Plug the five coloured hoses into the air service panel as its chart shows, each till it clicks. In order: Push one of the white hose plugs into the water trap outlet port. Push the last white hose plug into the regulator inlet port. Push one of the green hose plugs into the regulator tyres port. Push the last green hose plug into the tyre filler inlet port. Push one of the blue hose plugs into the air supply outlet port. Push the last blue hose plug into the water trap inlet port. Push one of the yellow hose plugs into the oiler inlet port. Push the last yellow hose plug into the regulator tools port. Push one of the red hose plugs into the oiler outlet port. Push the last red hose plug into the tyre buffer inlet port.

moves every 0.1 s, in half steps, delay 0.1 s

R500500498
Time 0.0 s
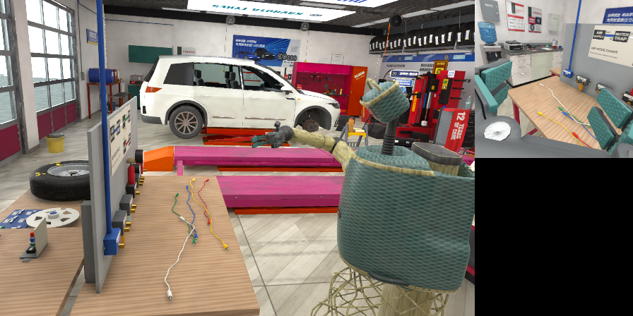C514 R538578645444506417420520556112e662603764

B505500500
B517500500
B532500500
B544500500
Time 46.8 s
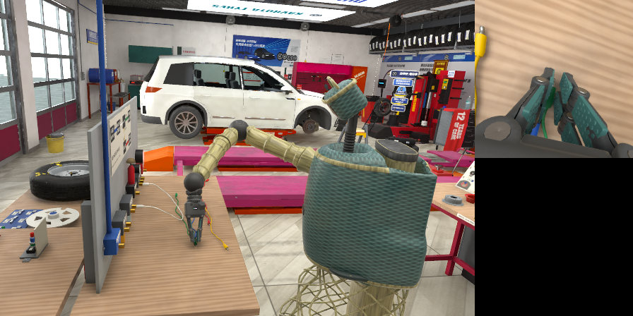C514 R469666568511588454403499476012e509576699

hold
hold
R500500502
R497506507
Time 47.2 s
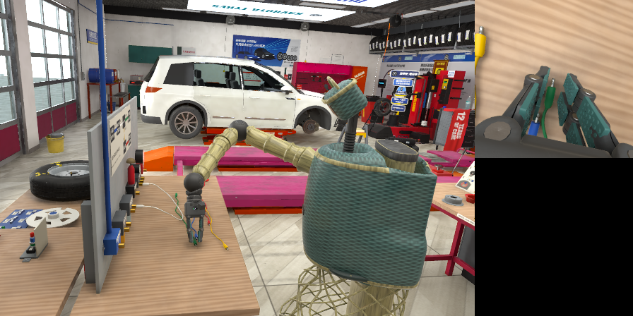C514 R469666568511588454403499476024e509576699

R496512511e501504506
R496510509e501502504
Re500500500
hold
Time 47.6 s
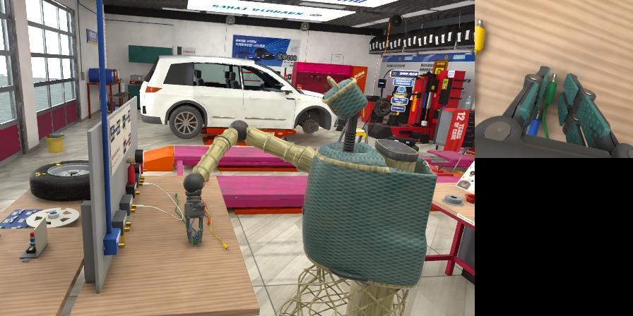C514 R468667570511588453403499476024e509576699

hold
R502500500500500500476
hold
hold
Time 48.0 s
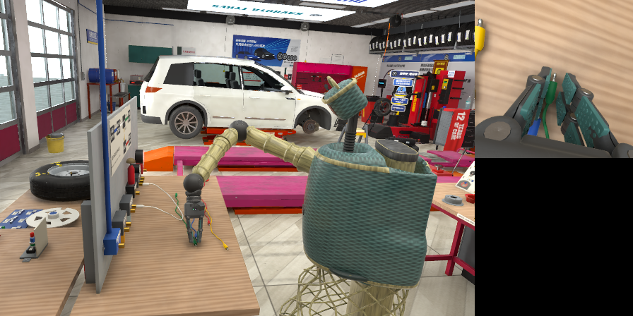C514 R469667570511588453403499476012e509576700

hold
hold
R500500500
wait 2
R498482500500502500500
R495460507500508500500
R489440525500516502500
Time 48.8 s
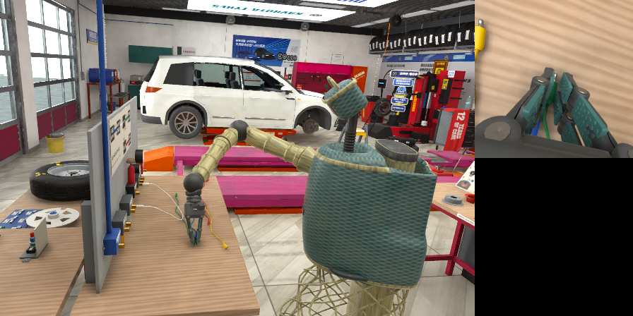C514 R468665570510588453403499478012e511574701

R480432547500524500500
R471432566500530500500
R468440577500532500500
R463448584500534500500e556460551
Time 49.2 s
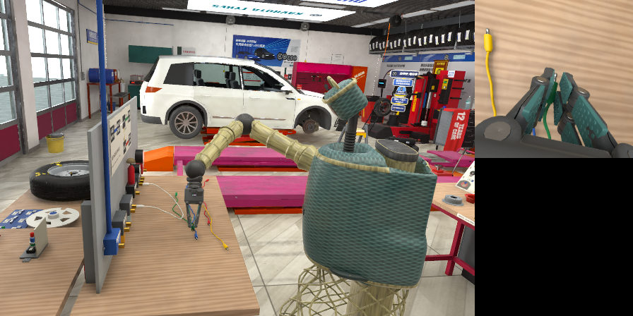C514 R463651581501588452400499497012e521565711

R460458589500534500500e553466548
R459468593502534500500
R459480595502534500500
R460490597500534500500
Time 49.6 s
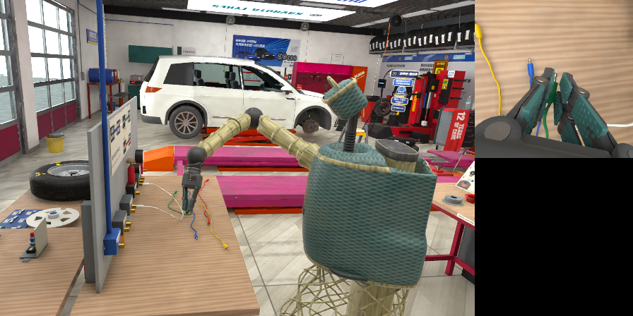C514 R455643601489588453402500522012e532559721

R458494597500534500500
R458494597502532500500
R458494597502532500500
R460496597500534500500
